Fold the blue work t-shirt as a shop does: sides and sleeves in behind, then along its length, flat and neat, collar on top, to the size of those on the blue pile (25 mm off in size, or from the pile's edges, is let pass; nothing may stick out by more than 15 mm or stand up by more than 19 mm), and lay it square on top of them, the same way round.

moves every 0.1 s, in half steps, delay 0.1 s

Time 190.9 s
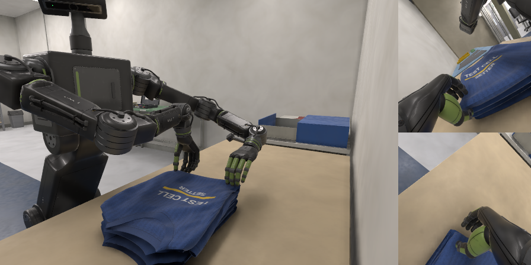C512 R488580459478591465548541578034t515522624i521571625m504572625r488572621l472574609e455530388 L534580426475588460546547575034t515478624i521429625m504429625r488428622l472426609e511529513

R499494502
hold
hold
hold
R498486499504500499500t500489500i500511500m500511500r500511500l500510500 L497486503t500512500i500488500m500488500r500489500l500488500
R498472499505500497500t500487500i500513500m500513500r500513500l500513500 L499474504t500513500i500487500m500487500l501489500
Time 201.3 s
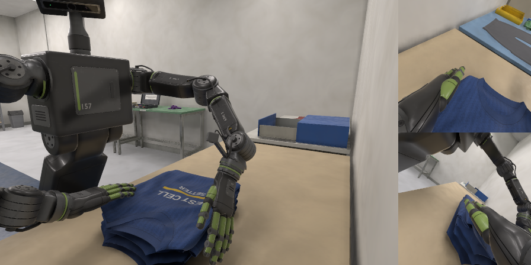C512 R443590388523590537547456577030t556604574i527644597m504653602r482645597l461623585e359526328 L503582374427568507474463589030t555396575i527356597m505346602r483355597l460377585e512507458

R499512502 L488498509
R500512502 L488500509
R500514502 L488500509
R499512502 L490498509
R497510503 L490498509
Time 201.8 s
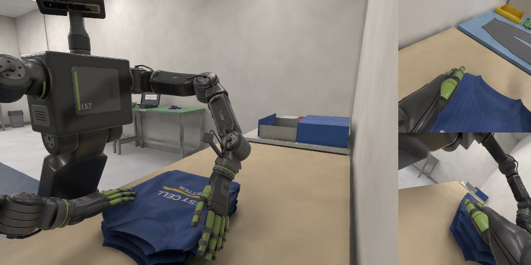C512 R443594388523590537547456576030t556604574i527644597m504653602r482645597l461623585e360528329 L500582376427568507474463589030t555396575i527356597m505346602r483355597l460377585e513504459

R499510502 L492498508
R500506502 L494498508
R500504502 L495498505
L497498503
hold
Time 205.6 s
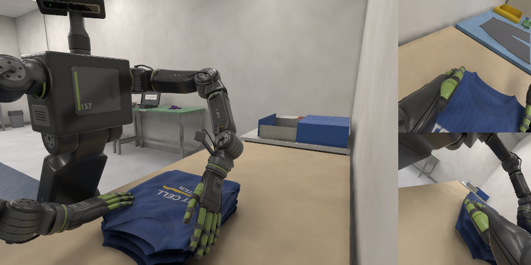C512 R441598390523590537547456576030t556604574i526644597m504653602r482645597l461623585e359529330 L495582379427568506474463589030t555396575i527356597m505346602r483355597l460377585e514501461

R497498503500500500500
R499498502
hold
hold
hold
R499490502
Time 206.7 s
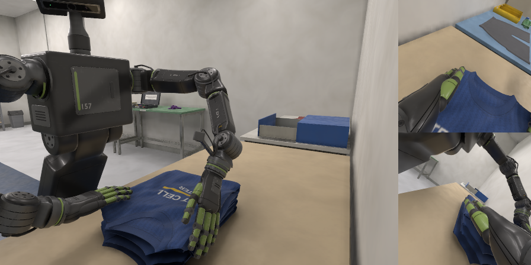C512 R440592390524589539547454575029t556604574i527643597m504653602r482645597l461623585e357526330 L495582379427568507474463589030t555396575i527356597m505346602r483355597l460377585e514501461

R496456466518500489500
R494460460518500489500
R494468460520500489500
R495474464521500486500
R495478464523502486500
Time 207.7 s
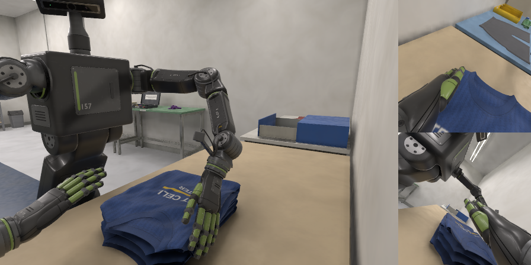C512 R438576370543560568532420551029t556604574i527643597m504653602r482645597l461623585e350529334 L495582379427568507474463589030t555396575i527356597m505346602r483355597l460377585e514501461

Re500514506
hold
R500498502
R500498502
hold
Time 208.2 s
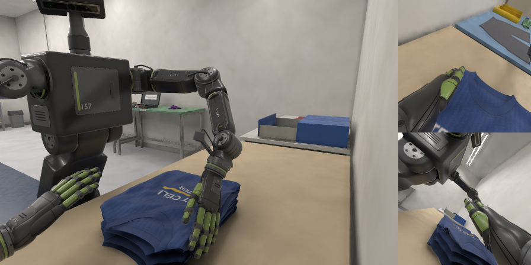C512 R438575369543557570531418548029t556604574i527643597m504653602r482645597l461623585e350530334 L495582379427568507474463589030t555396575i527356597m505346602r483355597l460377585e514501461

Rt510493505i498496506m500498503r501499501
Rt522468521i497485516m500487512r501494506l500499502
Rt514438538i495476520m500477517r503485514l503494508
Rt480415545i496469520m500463518r504476518l507488513
Rt442415529m500468511r504472517l509486513
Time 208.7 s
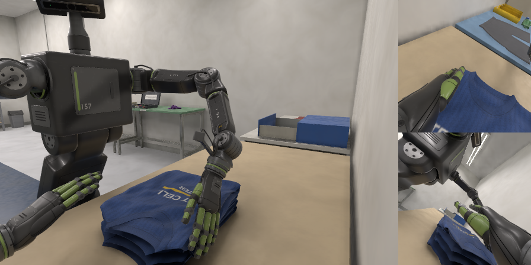C512 R438575369543557570531418548053t576561603i523623616m504635617r484635607l462619590e350530334 L495582379427568507474463589030t555396575i527356597m505346602r483355597l460377585e514501461

Rt450445513i499489505m500478506r502481510l507491507
Rt467471499m500491502r501487505l504495504
Rl502496503
Rt493506500i500494501m500493500r500490501l502494504
R499498504t497515501i500488501m500488500r500487500l502490505
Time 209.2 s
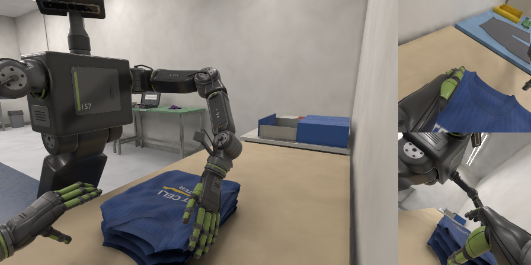C512 R438575369543557570531418548096t518490624i521605624m504607625r487608621l471606601e350530334 L495582379427568507474463589030t555396575i527356597m505346602r483355597l460377585e514501461

R499500504i500486501m500488500r500488500
R500504506t499511500i500489500m500488500r500488500l500493503e498516509
R500506508t499510500i500489500m500488500r500488500l500492503e497520513
R500506508t500511500i500490500m500488500r500488500l500481503e499518511
R500506510t500511500i500490500m500488500r500488500e500516508
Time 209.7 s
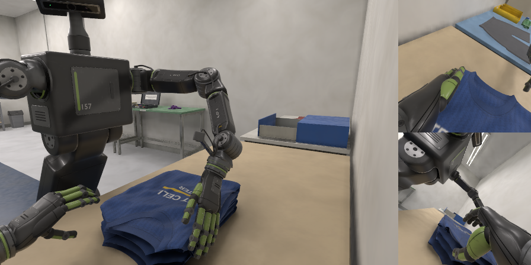C512 R438576370543557570531418548065t515508625i521587626m504589625r487589622l472593608e349533336 L495582379427568507474463589030t555396575i527356597m505346602r483355597l460377585e514501461

R500508510t500509500i500489500m500488500r500488500l500488500e500516508
R500506510t500509500i500489500m500488500r500489500l500497500e500516510
R502504510t500502500i500494500m500495500r500495500l500496500e500516510
R503504512t500503500i500496500m500496500r500496500l500496500e500516510
R501506512t500503499i500497499e500516510
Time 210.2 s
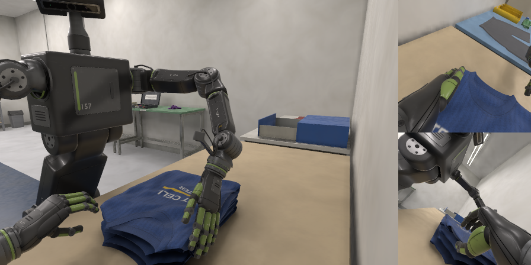C512 R438579372543557570531418548035t515521625i521571626m504571625r487572622l472574610e349538339 L495582379427568507474463589030t555396575i527356597m505346602r483355597l460377585e514501461

R500504510t501510498i500494499m500497499e500516510
R500504510t500502500i500500499m500499500e500516510
R503502512i500502500e501516512
R503502512e501516512
R503502512e500516510
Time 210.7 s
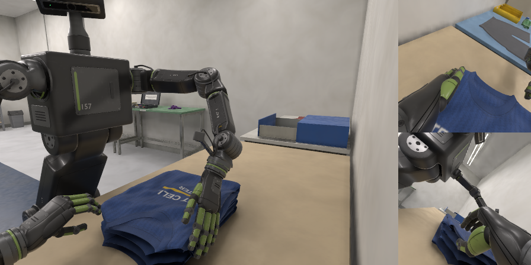C512 R439580374543557570531418548028t515526624i521568625m504569625r487570622l472572609e348541342 L495582379427568507474463589030t555396575i527356597m505346602r483355597l460377585e514501461

R503502514t500499500e500516510
R503502512500500498500e501514512
R503502512e501514512
R503502514e501514512
R503500514e501516512
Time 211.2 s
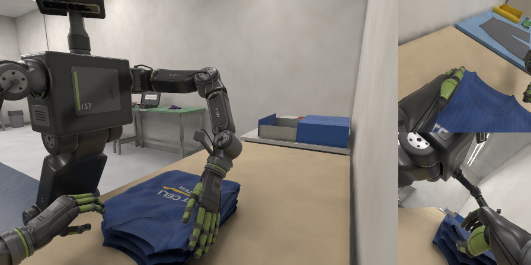C512 R440582377544557570530418548030t515524625i521569625m504569625r487570622l472572609e348545345 L495582379427568507474463589030t555396575i527356597m505346602r483355597l460377585e514501461

R503500514e501514512
R503500514e503514512
R505498511e503514512
R505498511e504512509
R505500511
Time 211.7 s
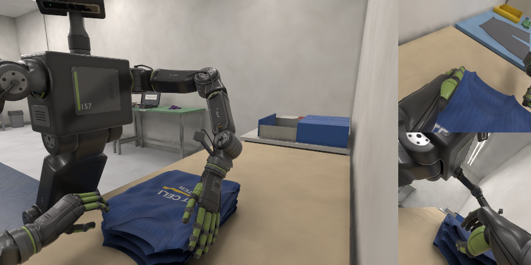C512 R441582380544557570530418548030t515524625i521569625m504569625r487570622l472572609e348548348 L495582379427568507474463589030t555396575i527356597m505346602r483355597l460377585e514501461

R505498511
R505498511
R505498513
R505498513
R505498513
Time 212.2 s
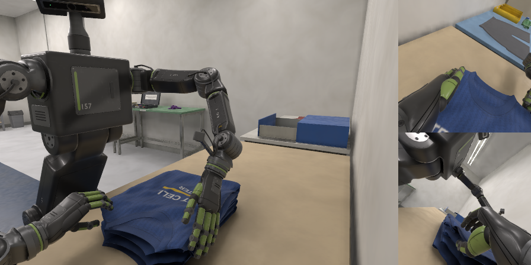C512 R443583382544557570530418548030t515524625i521569625m504569625r487570622l472572609e349550349 L495582379427568507474463589030t555396575i527356597m505346602r483355597l460377585e514501461

R505498513
R507498513
R507498513
R505498511t499501500
R504498509
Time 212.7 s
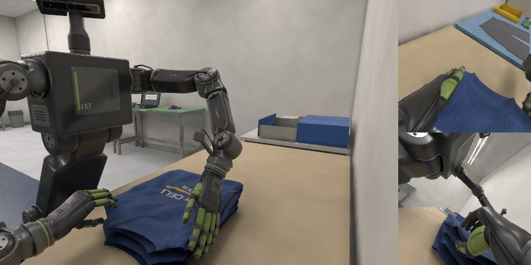C512 R445582385544557570530418548031t516523625i521569625m504569625r487570622l472572609e350551350 L495582379427568507474463589030t555396575i527356597m505346602r483355597l460377585e514501461

R504498509t499502499
hold
hold
R499498504
hold
Rt499503500
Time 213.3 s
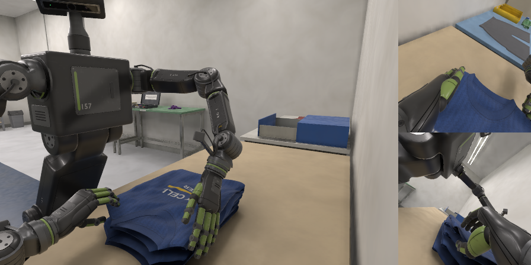C512 R445583386544557569530418548031t515524624i521569625m504569625r487570622l472572609e350552350 L495582379427568507474463589030t555396575i527356597m505346602r483355597l460377585e514501461

hold
R499492502497500503500
R496488501493500504500
R494488501491500504500t499501500
R495492505491500504500t500499500
R496494507493500504500
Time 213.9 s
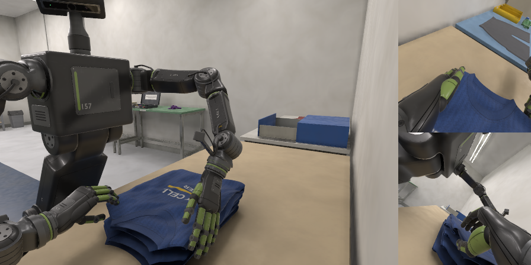C512 R444581386542562566533422553028t514526624i521569625m504569625r487570622l472572609e348548348 L495582379427568507474463589030t555396575i527356597m505346602r483355597l460377585e514501461

R497496511495500503500
R498496515495500503500t501499500
R500498515495500503500
R501498514
R503498512
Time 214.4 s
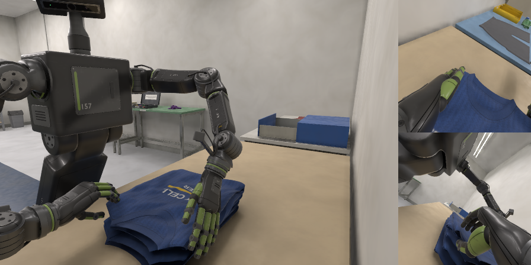C512 R444581388540567563535425556030t515525624i521569625m504569625r487570622l472572609e348547347 L495582379427568507474463589030t555396575i527356597m505346602r483355597l460377585e514501461

R505498511
R505498511
R505498511
R505500511
hold
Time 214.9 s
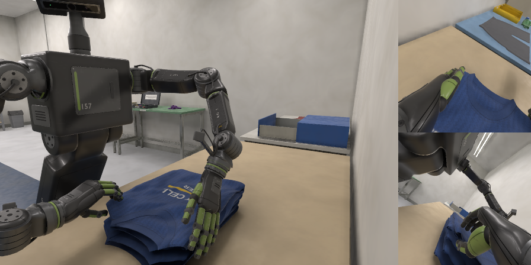C512 R445581391540567563535426556030t515524624i521569625m504569625r487570622l472572609e349548348 L495582379427568507474463589030t555396575i527356597m505346602r483355597l460377585e514501461

R499498504
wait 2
Rt500504500i500496500m500495500r500495500l500495500
hold
Rt500504500i500496500m500495500r500495500l501495500
Rt500504500i500496500m499495500r500495500l501494500
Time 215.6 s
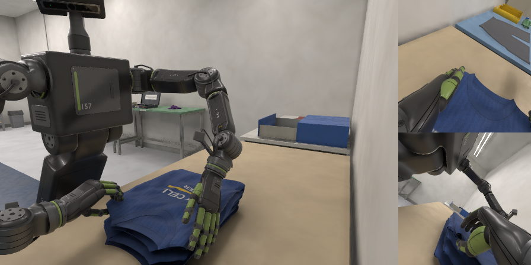C512 R446581392540567563535426556023t515528624i521566625m505565626r487565622l472567609e349548348 L495582379427568507474463589030t555396575i527356597m505346602r483355597l460377585e514501461

Ri500496500m499495500r500495500l500494500
Rt499504500i500496500m500494500r500495500l500494500
Rt499504500i500496500m500494500r500495500l500494500
Rt500504500i500496500m500494499r500495500l500494500
Rt500504500i500496500m500494499r500494500l500494500
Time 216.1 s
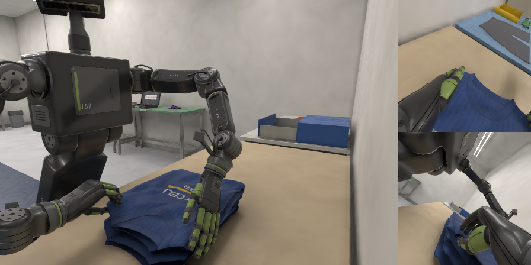C512 R446581392540567563535425556010t515533624i521560625m504556626r487558622l472558610e349548348 L495582379427568507474463589030t555396575i527356597m505346602r483355597l460377585e514501461

Rt500504500i500496500m500495500r500494500l500494500
Rt500504500i500496500m500496500r500494500l500494500
Rt500504500i500495500m500495500r500494500
Rt500505500i500495500
Rt500505500i500495500
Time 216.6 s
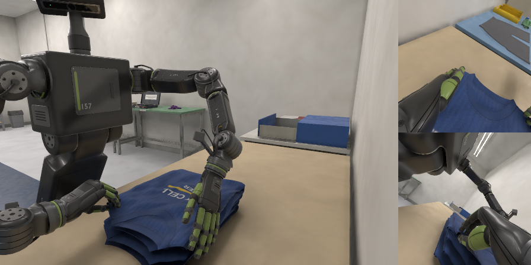C512 R446581392540567563535425556000t515538625i521554626m504549626r487549622l472550610e349548348 L495582379427568507474463589030t555396575i527356597m505346602r483355597l460377585e514501461

Rt500507499i500494499
Rt500509499i500494498
Rt500510497i499494498m501496498
Rt501517494i498491496m501494497
Rt502522491i498487495m501492496
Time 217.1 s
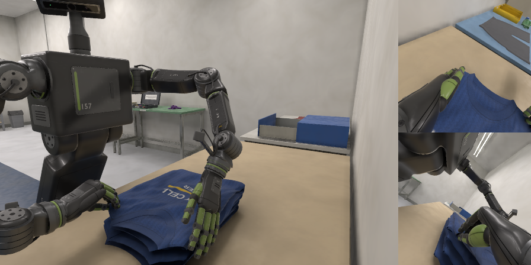C512 R446581392540567563535425556000t515539626i521552626m504549626r487547622l472549610e349548348 L495582379427568507474463589030t555396575i527356597m505346602r483355597l460377585e514501461

R501498504
hold
R501498506
hold
R501500506
hold
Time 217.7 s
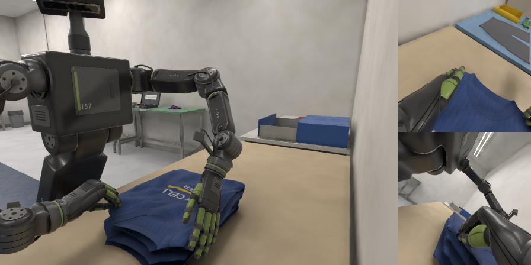C512 R446581392540567563535425556000t515540625i522552626m504548626r487547622l472549610e349549348 L495582379427568507474463589030t555396575i527356597m505346602r483355597l460377585e514501461

R499500504
hold
hold
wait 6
R499494502e502494491
R496490501 L499496502
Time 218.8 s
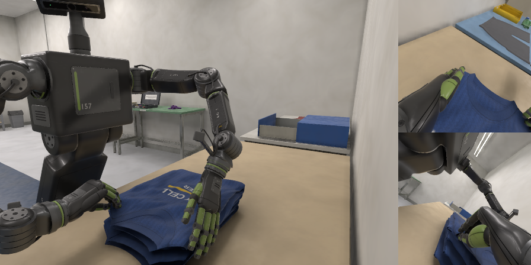C512 R446581392540567563535425556000t515540625i522552626m504548626r487547622l472549610e349549348 L495582379427568507474463589030t555396575i527356597m505346602r483355597l460377585e514501461

R494490501
R495490503
R495492503 L501496504
R495494503
R495494503 L499496502
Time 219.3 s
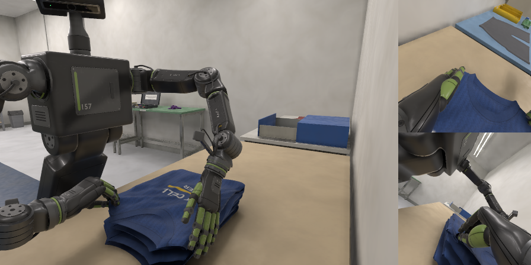C512 R445579392540567563536426557000t515540625i522552626m504548626r487547622l472549610e348547347 L495582379427568507474463589030t555396575i527356597m505346602r483355597l460377585e514500461

R493496506
R493498506 L497498503
R493500506 L497498505
R491498506 L497498505
R489498507 L497498505
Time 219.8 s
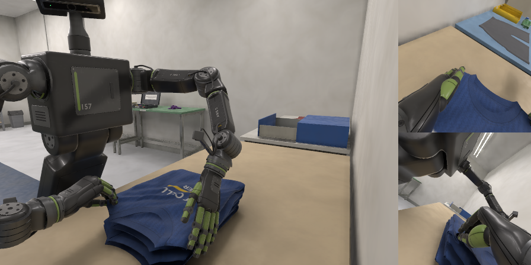C512 R443579393540567563536425556000t515540625i522552626m504548626r487547622l472549610e346546347 L494582380427568507474463589030t555396575i527356597m505346602r483355597l460377585e514500462

R491498506 L495498505
R491500506 L495496505
hold
hold
hold
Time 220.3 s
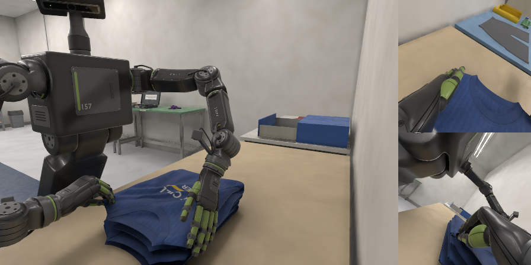C512 R442579394540567563535425556000t515540625i522552626m504548626r487547622l472549610e345545347 L494581380427568507474463589030t555396575i527356597m505346602r483355597l460377585e514499462

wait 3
R497502505
R495506505t501516494i498492497m500497498r500503500l500503500
Rt500501498i499507501m500509500r500511501l499511501
R499502502t500488499i500514500m500518500r500522502l499517500
R499502502t500484500i500516499r500516500l500517500 L499498502
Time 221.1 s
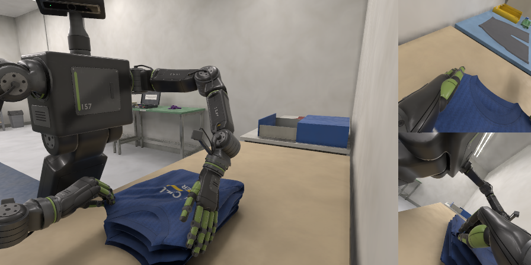C512 R441580394540567563535425556000t515540625i521554627m504550625r487551622l472553610e345546348 L494581380427568507474463589030t555396575i527356597m505346602r483355597l460377585e514499462

R498502500t500484500m500513499r501507499l501509499
Rt500493500m500507500r500504498l501507499
R498498499m500503500
R495498497
R495498497
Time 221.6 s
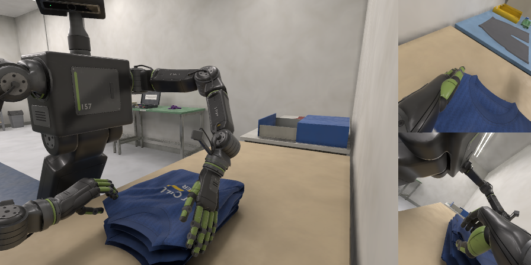C512 R441581394540567563535425556030t515524624i521570626m504569625r487568621l472571609e345546348 L494581380427568507474463589030t555396575i527356597m505346602r483355597l460377585e514499462

R495498497
R495498495
R494498493i500499500 L504498501
R494498491 L512496497
R491498488 L517494494
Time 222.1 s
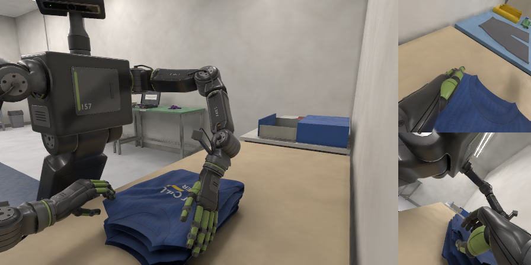C512 R439581392540567563535426557030t515524624i521569626m504569625r487570621l472572609e343544348 L494581380427568507474463589030t555396575i527356597m505346602r483355597l460377585e514500461

R488498484 L522492490
R487496483 L527490491
R487496481 L529490493500500502500
R487496481498498500500 L530490497501500506500
R487494483e497480488 L529490501503500505500
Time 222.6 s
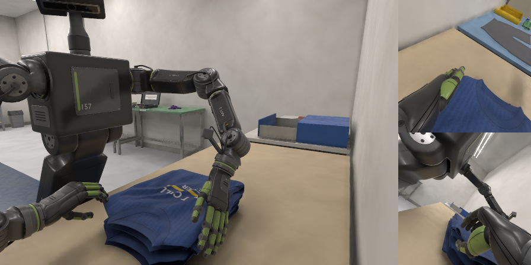C512 R436581387540567563535425556030t515524624i521569626m504569625r487570621l472572609e342542347 L501580377426567507474463589030t555396575i527356597m505346602r483355597l460377585e513502459

R489494482499500502500 L530488505503500505500
R491494482 L531488507504500507500
R492492484498500500500 L530490511504500507500
R492490484 L532486513504500507500
R494490485498500500500 L533486517504500507500
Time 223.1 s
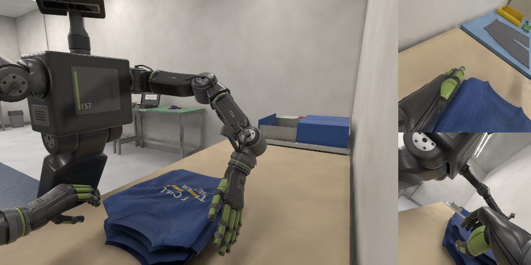C512 R434579381539568562536427558030t515524624i521569626m504569625r487570621l472572609e341537344 L509577378422562509477458588030t555396575i527356597m505346602r483355597l460377585e511505457

R494488485499500502500 L532488521504500507500
R496488484499500502500 L533488525504500507500
R497488486498500500500 L532486529506500507500
R499486488498500500500 L532486531506500507500
R499484488498500500500 L531486533503500505500
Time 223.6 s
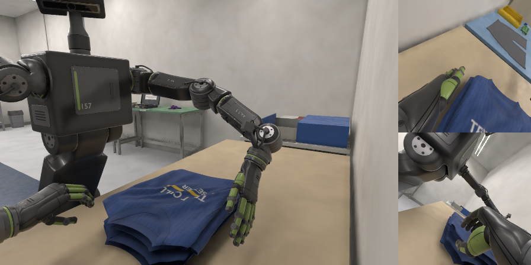C512 R432577376538569561537428559030t515524624i521569626m504569625r487570621l472572609e340534343 L518574383418556511480453586030t555396575i527356597m505346602r483355597l460377585e509510454

R501486489498500500500 L525486535503500505500
R500488494498500500500 L520488532503500505500
R501490498 L513492526
R501492498 L507492521501502504500
Le490512492
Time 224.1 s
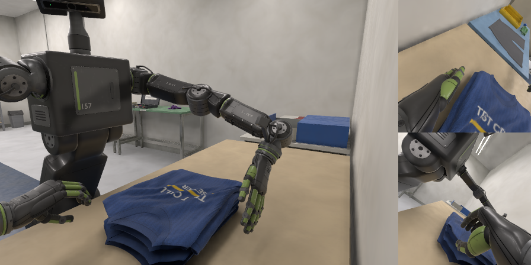C512 R433574373538570560537429560030t515524624i521569626m504569625r487570621l472572609e340531341 L526571392415552513482450584030t555396575i527356597m505346602r483355597l460377585e506516451

Le498500499
Le501496504
R499496504 L497494505e497498503
hold
L499498504
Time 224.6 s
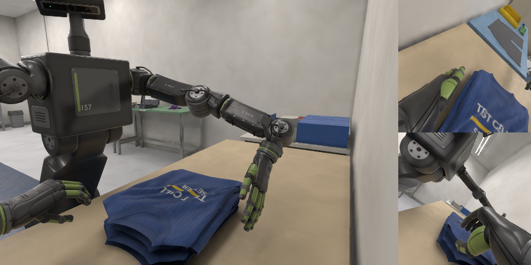C512 R433573373538570560537429560030t515524624i521569626m504569625r487570621l472572609e340531341 L526570392415551514483449584030t555396575i527356597m505346602r483355597l460377585e506516451

hold
hold
L503494512500502498500e489510490
L509492518497504497500e506494509
L513490528495506495500e536464547
